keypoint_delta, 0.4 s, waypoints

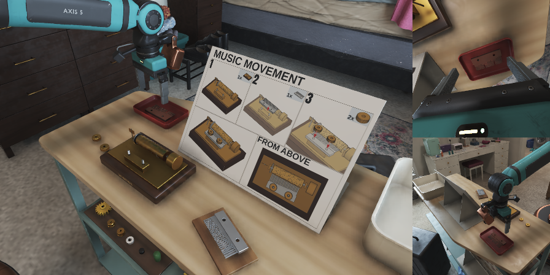R -160 442 777, 0 100 0, -68 0 73, 110. Camera 1304, 1 62 78, 100 -1 0

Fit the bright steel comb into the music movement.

R494493423443499468558499531
